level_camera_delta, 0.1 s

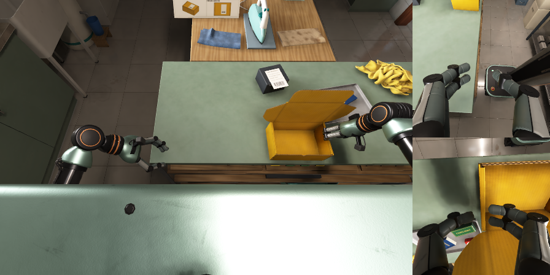R 514 678 306, -4 99 15, -100 -4 -1, 23, tips 0 -20 129, 12 19 130, -12 19 131. L -158 622 204, 71 70 1, 2 0 -100, 40, tips 0 29 146, 12 -28 147, -12 -28 147. Base. Head 0 66. Camera 1628, 0 91 41, 100 0 0

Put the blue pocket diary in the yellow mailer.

R500499498500500500501t500500500i500500500m500500500 L500500500500500500501t500500499i500499500m500499499 B500500500 E501500
